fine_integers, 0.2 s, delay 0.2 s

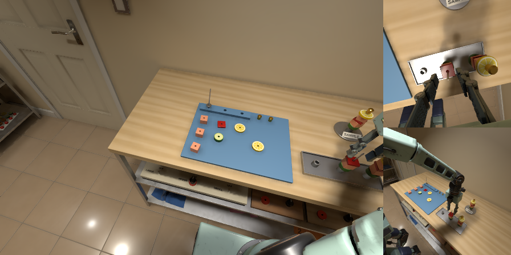R 452 -295 132, 1 0 -100, 3 -100 0, 46. Base. Camera -7 156 659, 60 18 -78, 28 -96 0
45200,-29516,13207,31366,457,115,4572,0,0,0

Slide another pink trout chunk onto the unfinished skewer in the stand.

45432,-22311,16551,31350,313,-6,4572,-14,-5,0
